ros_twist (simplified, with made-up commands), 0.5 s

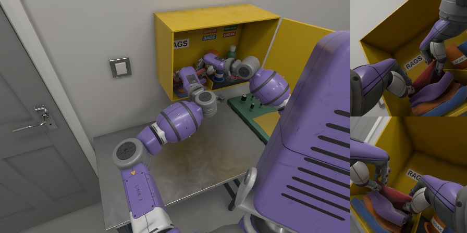R 700 -171 377, 50 34 -80, 74 32 60, 1, tips 16 36 125, 21 52 126, 2 52 126, -13 49 122. L 668 -82 384, 79 0 -62, -62 0 -79, 0, tips 17 -36 125, 21 -50 126, 9 -51 126, -13 -47 122. Base. Camera 61 214 824, 65 -28 -70, -38 -92 2

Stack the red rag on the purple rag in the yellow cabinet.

right_twist: {linear: {x: 0.000, y: 0.000, z: 0.000}, angular: {x: 0.00, y: 0.00, z: 0.00}}
right_gripper: {position: 0.019}
right_thumb: {thumb_x: -0.005, thumb_y: -0.060, thumb_z: 0.020}
right_index: {index_x: 0.003, index_y: 0.048, index_z: 0.010}
right_middle: {middle_x: -0.001, middle_y: 0.030, middle_z: 0.005}
right_ring: {ring_x: 0.001, ring_y: 0.019, ring_z: 0.000}
left_twist: {linear: {x: 0.000, y: 0.000, z: 0.000}, angular: {x: 0.00, y: 0.00, z: 0.00}}
left_gripper: {position: 0.000}
left_thumb: {thumb_x: 0.000, thumb_y: 0.000, thumb_z: 0.000}
left_index: {index_x: 0.000, index_y: 0.000, index_z: 0.000}
left_middle: {middle_x: 0.000, middle_y: 0.000, middle_z: 0.000}
left_ring: {ring_x: 0.000, ring_y: 0.000, ring_z: 0.000}
cmd_vel: {linear: {x: 0.000, y: 0.000}, angular: {z: 0.000}}
